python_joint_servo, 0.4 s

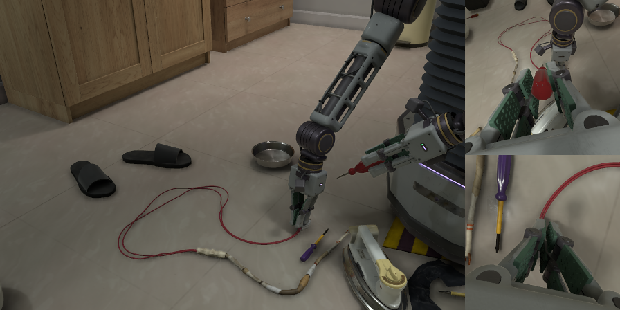R joints 21 6 -24 26 22 -33 -14, 492 -242 38, 19 6 -98, 32 -95 0, 5. L joints 19 30 -71 91 26 -22 4, 437 -64 289, 38 -66 -64, -86 -50 0, 23. Torso joints 18. Camera 1084 489 756, -41 -77 -49, -88 48 -2
right.servo_j([0.358, 0.097, -0.416, 0.451, 0.393, -0.576, -0.247])
right.gripper.move(0.005)
left.servo_j([0.335, 0.520, -1.238, 1.594, 0.455, -0.376, 0.066])
left.gripper.move(0.023)
torso.move(0.018)

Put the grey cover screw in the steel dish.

right.servo_j([0.273, 0.144, -0.421, 0.652, 0.355, -0.673, -0.181])
right.gripper.move(0.000)
left.gripper.move(0.000)
